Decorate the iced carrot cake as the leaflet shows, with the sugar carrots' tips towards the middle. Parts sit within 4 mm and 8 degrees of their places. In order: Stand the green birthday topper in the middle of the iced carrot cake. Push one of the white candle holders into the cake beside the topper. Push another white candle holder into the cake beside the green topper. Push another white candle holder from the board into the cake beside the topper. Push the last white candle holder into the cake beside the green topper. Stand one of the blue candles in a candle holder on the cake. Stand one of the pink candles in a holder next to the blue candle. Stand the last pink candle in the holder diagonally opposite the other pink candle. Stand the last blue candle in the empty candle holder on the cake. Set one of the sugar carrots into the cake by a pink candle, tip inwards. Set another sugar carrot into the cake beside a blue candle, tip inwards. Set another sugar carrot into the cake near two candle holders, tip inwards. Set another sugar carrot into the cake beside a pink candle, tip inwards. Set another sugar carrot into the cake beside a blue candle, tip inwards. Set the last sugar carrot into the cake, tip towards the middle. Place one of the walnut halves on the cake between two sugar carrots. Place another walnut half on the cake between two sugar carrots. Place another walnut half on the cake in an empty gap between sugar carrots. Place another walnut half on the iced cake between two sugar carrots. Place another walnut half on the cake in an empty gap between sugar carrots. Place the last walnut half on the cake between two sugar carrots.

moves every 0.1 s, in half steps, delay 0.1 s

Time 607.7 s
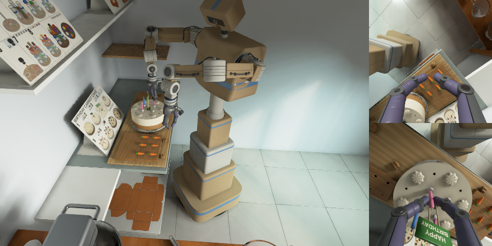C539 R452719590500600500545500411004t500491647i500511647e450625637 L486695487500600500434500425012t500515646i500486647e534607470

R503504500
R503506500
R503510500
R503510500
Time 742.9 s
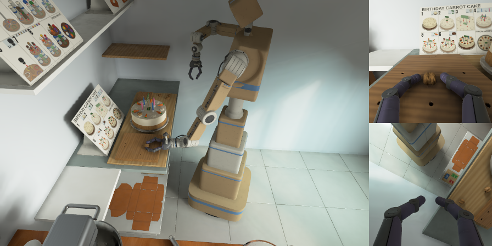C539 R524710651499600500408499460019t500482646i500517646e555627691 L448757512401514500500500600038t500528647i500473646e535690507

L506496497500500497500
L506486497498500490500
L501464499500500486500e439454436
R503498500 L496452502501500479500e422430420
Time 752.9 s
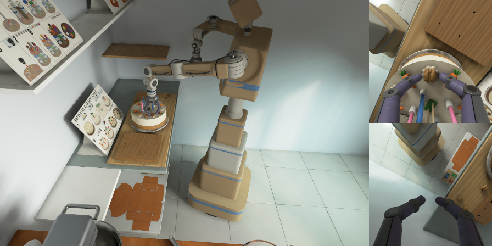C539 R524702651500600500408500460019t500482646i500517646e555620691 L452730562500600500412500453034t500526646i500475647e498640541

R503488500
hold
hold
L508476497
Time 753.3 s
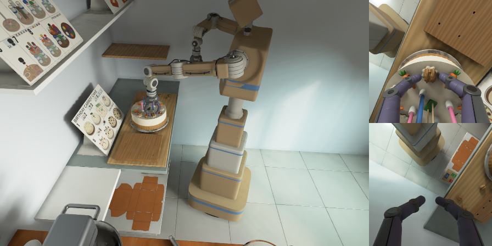C539 R524700651500600500408500460019t500482646i500517646e555615690 L452731562500600500412500453034t500526646i500475647e498640541

L510454496
L508444494
L510452496501500501500
L510470496
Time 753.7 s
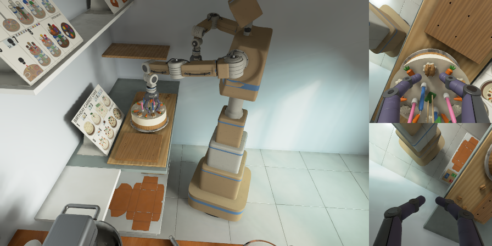C539 R524700651500600500408500460019t500482646i500517646e555615690 L453722562499600500412499453034t500526646i500474647e494635532

L508486497
hold
hold
hold
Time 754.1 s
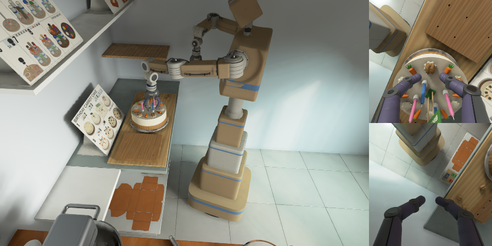C539 R524700651500600500408500460019t500482646i500517646e555615690 L453720562499600500412499453034t500526646i500474647e494635531

hold
L508498497
L511498494
hold
Le499492504
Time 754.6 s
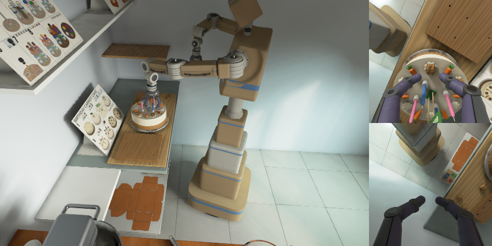C539 R524700651500600500408500460019t500482646i500517646e555615690 L453721561499600500412500453034t500526646i500474647e493635530

hold
hold
B500500501
B504504507
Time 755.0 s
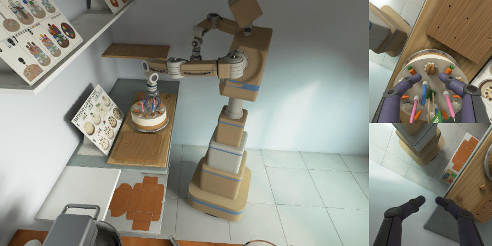C539 R524700651500600500408500460019t500482646i500517646e555615690 L453721561499600500412500453034t500526646i500474647e493634529

B510512520
B517522534
B523530548
B528537559
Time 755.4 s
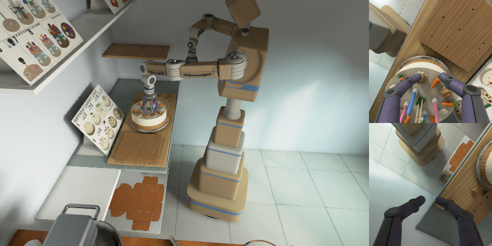C539 R513700643500600500411500454019t500482646i500517646e544615685 L449720548499600500415499447034t500526646i500474647e491634521

B532543568
B535546573
B536548576
B535547574
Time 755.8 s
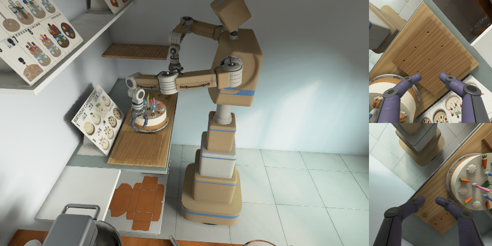C539 R480700607500600500424500435019t500482646i500517646e498615654 L438721501499600500429500429034t500526646i500474647e485634482

B533545571
B530540564
B526533553
B520526541
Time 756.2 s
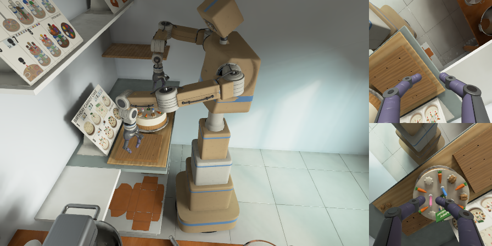C539 R461700577500600501436501423019t500482646i500517646e474615630 L437721465499600500442500418034t500526646i500474647e487634457

B513517527
B506507512
hold
hold
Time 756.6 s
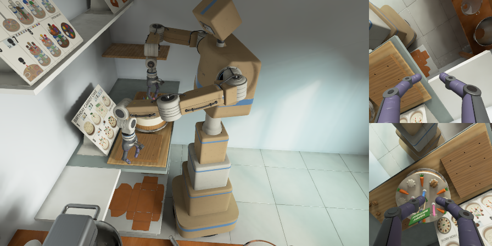C539 R455700564500600501441500419019t500482646i500517646e462615615 L439721451499600500448500415034t500526646i500474647e490633443

L509498503
L507500496
hold
hold
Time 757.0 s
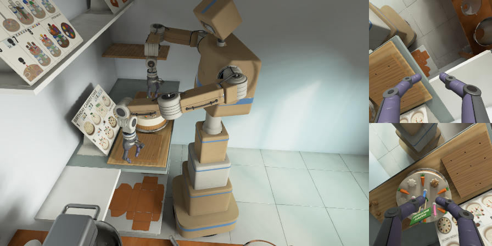C539 R455700565500600500441500419019t500482646i500517646e462615614 L439721452499600500448500415034t500526646i500474647e489634444

L506496503
hold
hold
hold
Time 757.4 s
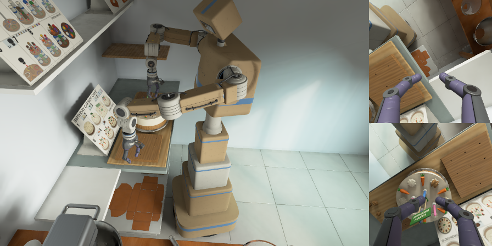C539 R455700565500600500441500419019t500482646i500517646e462615615 L439721452499600500448500415034t500526646i500474647e489634444

R500488514500494500500t500491500i500509500e503484511
R501480534500484500500e509464528
R496482571500466500500e520446558
R493490606500452500500e530452584
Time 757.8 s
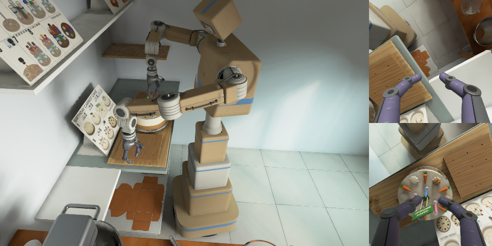C539 R454697572500600500451500413035t500473646i500525647e464609621 L439721452499600500448500415034t500526646i500474647e489634444

R492496628500442500500e538476602
R490500635500438500500e545494606 L506496503
R490510635500434500500
R490524629501428499500
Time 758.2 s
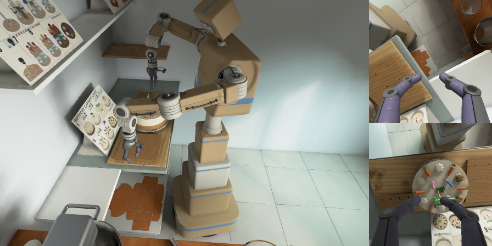C539 R452698596500600499486499401037t500473646i500526647e471606638 L439720452499600500448500415034t500526646i500474647e489634444

R493560606503426500500
R493596579501428501500
R496618557501432501500e502578516
R498626548501432501500e500588508 Le497502509
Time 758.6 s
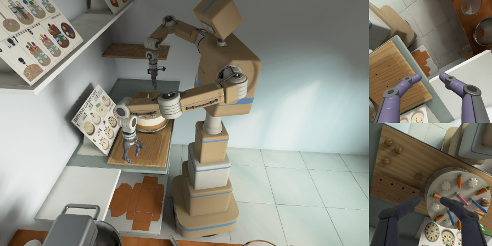C539 R451712616501600499536499407037t500473646i500526647e479613652 L439720452499600500448499415034t500526646i500474647e489634444

R498628545503432503500e499584499
R500626544502434504500e496574490
R499618538500440503500e494572483
R498608534500446503500e495572479
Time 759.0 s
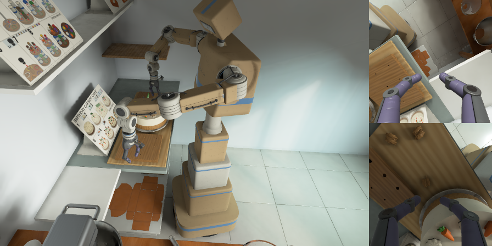C539 R450739626501600500574499433037t500473646i500526647e479629653 L439721452499600500448499415034t500526646i500474647e489634444

R500580520500464503500
R502554507500482503500
R503526497
hold
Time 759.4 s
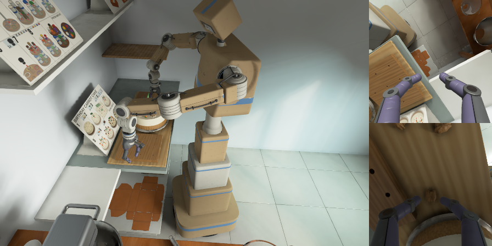C539 R450755631501600500587500451037t500473646i500526647e478641649 L439721452499600500448499415034t500526646i500474647e489634444

R501498496
hold
Rt500501500i500499500
R504502496t500504499i500495499
R503506494499500501500t500501500i500499500
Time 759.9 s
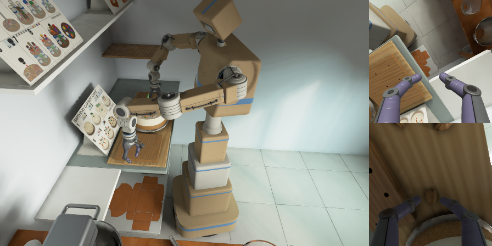C539 R449755630500600500587500450037t500473646i500526647e478641649 L439720452499600500448500415034t500526646i500474647e489634444

R503508494t500504499i500495499
R503506494t500500501i500501500
R503508494
R503508497i500502501
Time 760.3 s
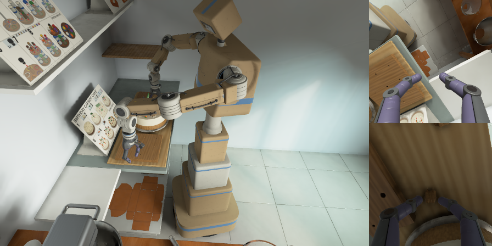C539 R450757630500600500587500450030t500476646i500522646e478643649 L439720452499600500448500415034t500526646i500474647e489634444

R503508497t500499500
R503508500
R503508500
R503506500
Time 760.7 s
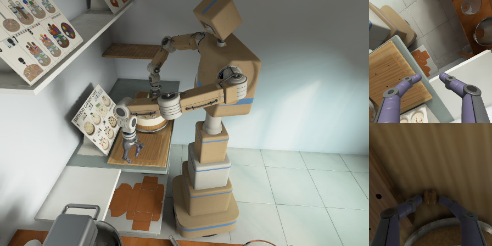C539 R449760629500600500587500450034t500475646i500525647e478645647 L439720452499600500448500415034t500526646i500474647e489634444

R501496499
hold
hold
hold
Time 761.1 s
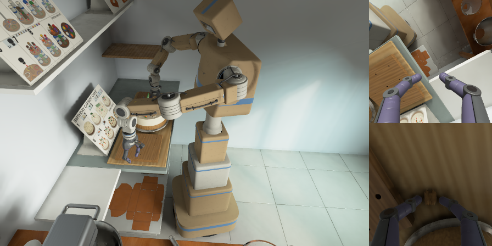C539 R449760629500600500587500450034t500474646i500525647e478645647 L439721452499600500448500415034t500526646i500474647e489634444

hold
hold
Rt500506500i500495500
R504496498
Rt500506500i500494500
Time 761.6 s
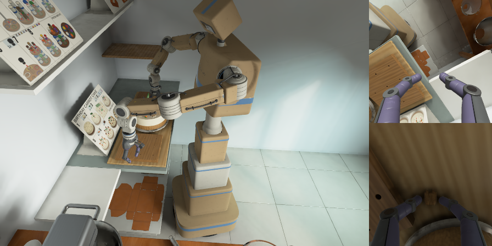C539 R449760629500600500587500450030t500477646i500523647e478645647 L439720452499600500448500415034t500526646i500474647e489634444

Rt500506500i500494500
Rt500503500i500499500
Rt500503498i500494498
Rt500503498
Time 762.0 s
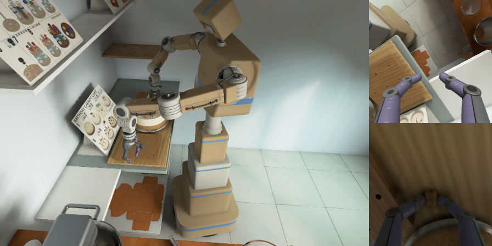C539 R449760629500600500587500450023t500481647i500521647e478645647 L439720452499600500448500415034t500526646i500474647e489634444

Rt500505498i500492497
Ri500493498
hold
hold
hold
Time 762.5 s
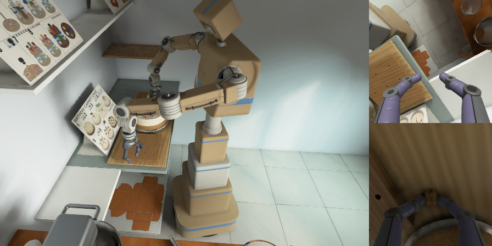C539 R449760629500600500587500450022t500482646i500520647e478645647 L439720452499600500448500415034t500526646i500474647e489634444

hold
hold
R503496497
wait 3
R503476497
R504454496t500504499i500494498
R505424489500502500500
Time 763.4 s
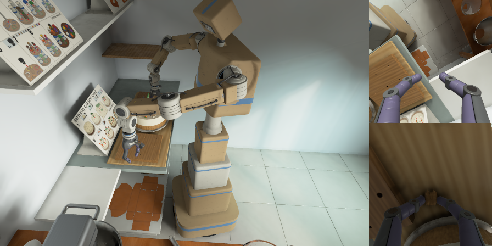C539 R450756629499600500587500450022t500482646i500520647e479642649 L439721452499600500448500415034t500526646i500474647e489634444

R508404477500504500500i500495499
R508386469500506500500t500504499
R509380462501508499500
R511398442500508497500t500503499e484454488
